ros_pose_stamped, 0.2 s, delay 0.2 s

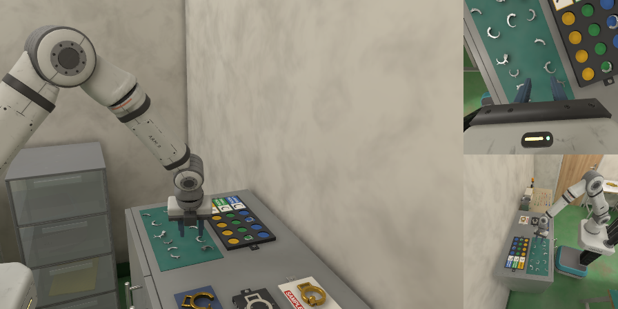R 533 309 50, 5 36 -93, 99 -11 1, 39. Base. Camera 449 -590 599, 20 92 -34, 98 -20 2
pose: {position: {x: 0.5327, y: 0.3091, z: 0.0501}, orientation: {x: -0.733, y: -0.655, z: -0.139, w: 0.118}}
gripper: {position: 0.0391}
base: {forward: 0.0000, left: 0.0000, turn_left: 0.000}

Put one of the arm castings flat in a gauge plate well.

pose: {position: {x: 0.4818, y: 0.3090, z: 0.0308}, orientation: {x: -0.733, y: -0.658, z: -0.131, w: 0.111}}
